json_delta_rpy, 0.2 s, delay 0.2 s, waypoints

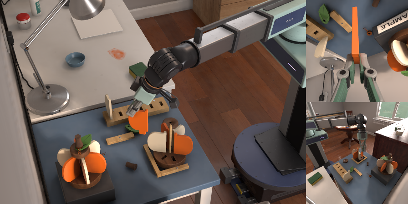R 827 253 206, 38 -27 -89, 57 82 0, 7. Base. Camera 1128 1289 1217, -25 -70 -67, -94 34 -1

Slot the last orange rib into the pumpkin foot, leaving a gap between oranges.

{"arm": {"position": {"x": -20.8, "y": 52.3, "z": -27.5}, "rotation": {"roll": -0.2, "pitch": 0.0, "yaw": 30.2}, "grip": 0.00}, "base": {"forward": -0.3, "left": 0.0, "turn_left": 0.0}}
